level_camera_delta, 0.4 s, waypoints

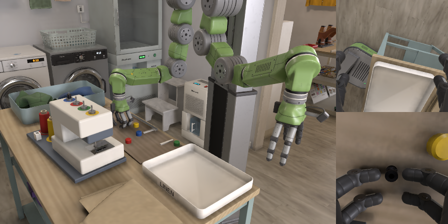R -229 641 1316, 0 100 1, 74 0 -67, 26, tips 19 -21 131, 18 21 131, -18 21 131, -18 -21 130. L 350 424 737, 0 100 0, -61 0 -79, 126, tips 18 74 147, 18 -74 147, -18 -74 147, -18 74 147. Base. Camera 1422, 1 39 92, 100 -1 0

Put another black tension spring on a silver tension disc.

R500499500499499500490t500505500i500495500m500493500r500509500 L500500500500501500500 B500501500
